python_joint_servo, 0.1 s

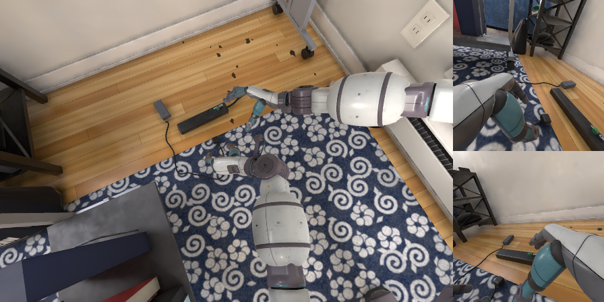R joints 89 21 -84 55 8 10 99, 860 62 97, -3 73 -68, 98 17 14, 119, tips 21 -14 152, 30 130 154, 6 130 155. L joints 48 3 -23 78 -52 -67 146, 759 185 59, 67 0 -74, 1 -100 0, 39, tips 22 -17 154, 21 -98 155, 8 -54 93. Torso joints 21. Camera 530 215 844, 27 -7 -96, -40 -92 -5
right.servo_j([1.556, 0.368, -1.466, 0.962, 0.134, 0.173, 1.722])
right.gripper.move(0.119)
right.move_thumb(0.021, -0.014, 0.152)
right.move_index(0.030, 0.130, 0.154)
right.move_middle(0.006, 0.130, 0.155)
left.servo_j([0.835, 0.058, -0.398, 1.363, -0.911, -1.170, 2.545])
left.gripper.move(0.039)
left.move_thumb(0.022, -0.017, 0.154)
left.move_index(0.021, -0.098, 0.155)
left.move_middle(0.008, -0.054, 0.093)
torso.move(0.021)

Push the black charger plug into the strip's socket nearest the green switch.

right.servo_j([1.595, 0.342, -1.545, 0.918, 0.153, 0.187, 1.785])
left.servo_j([0.869, 0.050, -0.396, 1.311, -0.911, -1.148, 2.551])
left.gripper.move(0.032)
left.move_thumb(0.022, -0.021, 0.154)
left.move_index(0.022, -0.094, 0.155)
left.move_middle(0.009, -0.054, 0.093)
